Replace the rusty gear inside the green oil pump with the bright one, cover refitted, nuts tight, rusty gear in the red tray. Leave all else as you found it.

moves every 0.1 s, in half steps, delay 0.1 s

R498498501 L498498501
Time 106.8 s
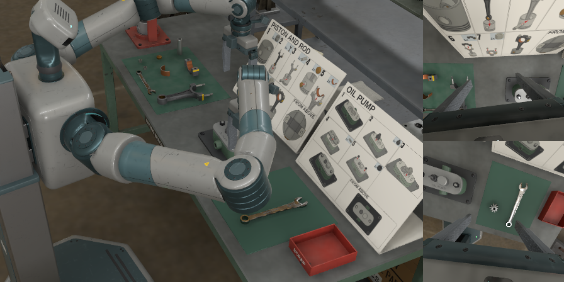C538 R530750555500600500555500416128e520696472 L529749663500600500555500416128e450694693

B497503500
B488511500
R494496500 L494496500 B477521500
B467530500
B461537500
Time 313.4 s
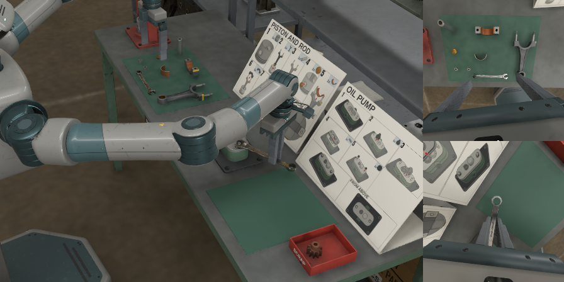C538 R554769579500600500440500420017e494703517 L454749709500600500555500416128e373697730

hold
hold
R486496490500512500500
R477496479500524500500
R465496468499536502500
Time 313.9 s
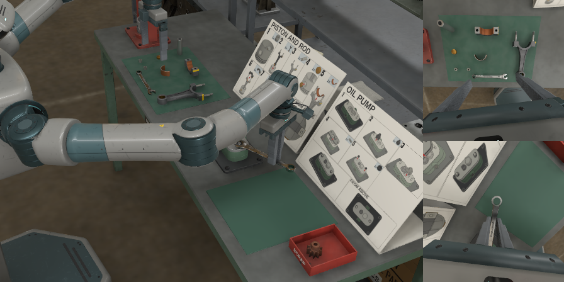C538 R553769578500600500437501422017e494703516 L454749708500600500555500416128e373697730

R458496464499540502500
R453496465499542502500
R451496468499542504500
R448496470499542504500
R445496473499542504500e487496463
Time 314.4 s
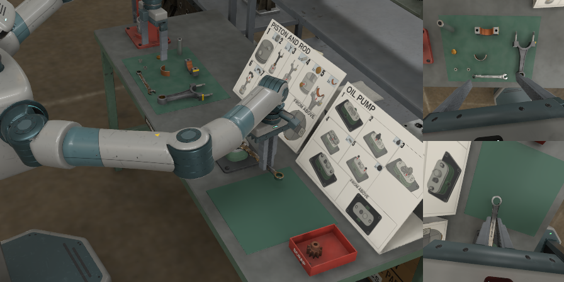C538 R546769572501600500416501445017e492703506 L454749708500600500555500416128e373697730

R444496477499540504500e486494465
R441496480501540504500
R440496484501540504500
R438496485501542504500
R437496489500540506500
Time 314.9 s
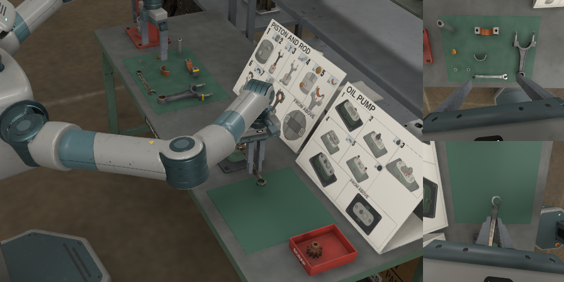C538 R536769567502600500402502478017e487702495 L455749708500600500555500416128e373697730

R436496493500540506500
R436496498500540506500
R434496501500540506500
R434496507500540506500
R433496511500540506500
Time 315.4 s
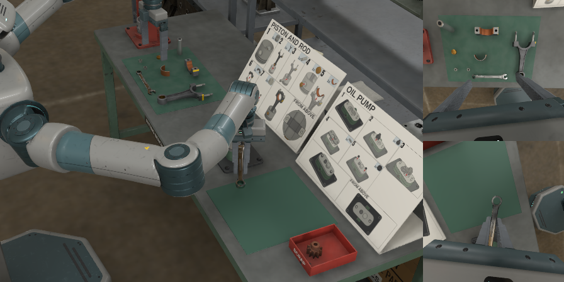C538 R526769566502600500400502507017e485703490 L455749708500600500555500416128e373697730

R434496516500540506500e498492499
R433496517502540507500
R434496522502540507500
R435496526502540507500
R436496531502540507500
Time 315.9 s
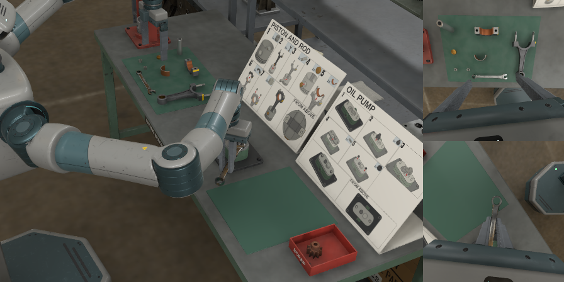C538 R517769568503600499408503539017e484701489 L455749708500600500555500416128e373697730

R437496535502540507500
R440496540502540507500
R441496544504540507500
R443496549505540505500
R447496552505540505500e512484534
